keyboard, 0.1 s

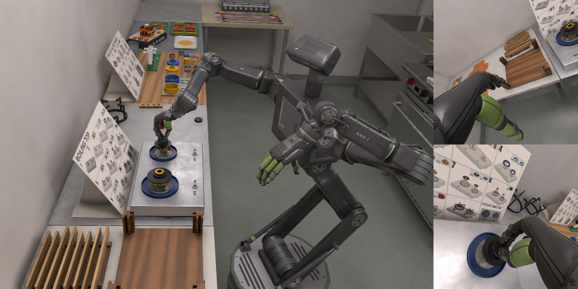R -175 906 1422, -1 100 0, -86 -1 50, 6, tips 15 38 123, 24 59 124, 6 60 124, -10 40 66, -22 39 60. L 219 706 931, 0 100 0, 95 0 31, 96, tips 15 12 123, 21 -106 124, 4 -106 125, -13 -107 122, -28 -104 102. Base. Camera 1060, 3 55 83, 100 -5 0

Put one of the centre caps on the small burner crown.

R> r1 z26 thumb 0 -6 0 index 0 5 0 middle 0 6 0
